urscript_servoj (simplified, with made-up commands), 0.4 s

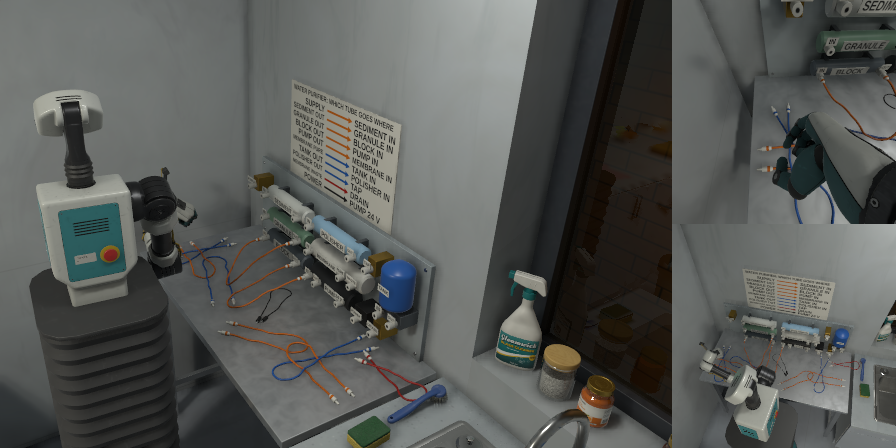R joints 24 8 93 -26 -98 112, 523 -385 959, 54 0 -84, -32 -92 -21, 6, tips 17 32 107, 18 62 108, 7 43 74, -10 40 66, -21 39 60. Torso joints 397. Base. Camera -1529 146 1970, 78 -46 -44, -49 -87 5
servoj([0.4166, 0.1410, 1.6295, -0.4537, -1.7188, 1.9600])
rq_move(240)
set_thumb([0.017, 0.032, 0.107])
set_index([0.018, 0.062, 0.108])
set_middle([0.007, 0.043, 0.074])
set_ring([-0.010, 0.040, 0.066])
set_little([-0.021, 0.039, 0.060])
set_torso([0.397])
set_base([0.000, 0.000, 0.0000])

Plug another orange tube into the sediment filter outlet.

servoj([0.3165, 0.1875, 1.5242, -0.4870, -1.4918, 1.8508])
rq_move(239)
set_thumb([0.018, 0.032, 0.107])
set_index([0.017, 0.062, 0.108])
set_ring([-0.010, 0.040, 0.065])
set_base([0.000, 0.000, -0.0001])
